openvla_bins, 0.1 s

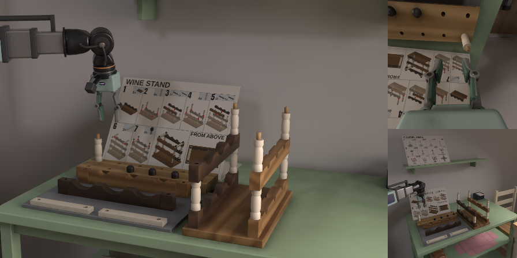R -252 -40 1680, 4 92 40, -96 -7 26, 41. Camera 1336, 1 -97 -23

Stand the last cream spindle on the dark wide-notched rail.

123 134 132 129 128 127 108
